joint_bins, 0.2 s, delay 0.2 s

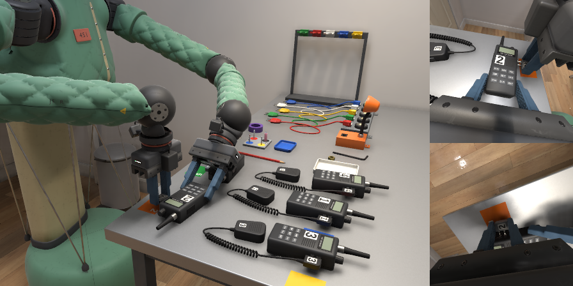R joints 68 78 -81 116 80 -80 56, 627 -489 26, 0 1 -100, 30 95 1, 27. L joints 68 -2 -84 74 -81 49 -45, 700 -445 28, -22 -73 -64, -96 29 0, 58. Torso joints 614. Camera 946 -1124 441, -27 89 -38, 96 29 0

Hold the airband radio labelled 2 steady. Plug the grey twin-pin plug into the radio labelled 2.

128 127 128 126 128 128 127 0 128 128 129 128 130 131 124 111 128
